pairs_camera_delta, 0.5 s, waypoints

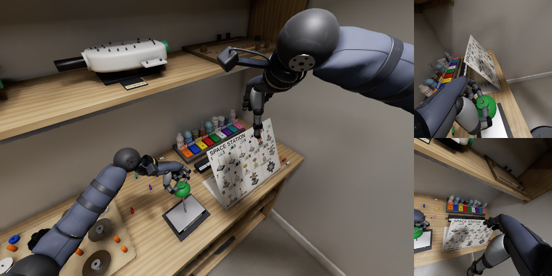R 114 -49 436, 0 76 65, -3 -65 76, 96, tips 15 -12 123, 21 106 124, 4 106 125, -13 107 122, -28 104 102. L -91 179 626, 33 86 39, -64 51 -57, 13, tips 18 -27 107, 18 -66 108, 6 -44 66, -10 -42 59, -21 -40 53. Base. Head -2 41. Camera 775, 0 -76 -65

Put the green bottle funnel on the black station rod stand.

R: position x=+0 y=+0 z=+0 | L: position x=+0 y=+91 z=+79 grip=-13 thumb thumb_x=+0 thumb_y=-2 thumb_z=-1 index index_x=+1 index_y=+4 index_z=-1 middle middle_x=+0 middle_y=+0 middle_z=-1 ring ring_x=+0 ring_y=+0 ring_z=-1 little little_x=+0 little_y=+0 little_z=+0 | base forward=+0 left=+0 turn_left=+0.0
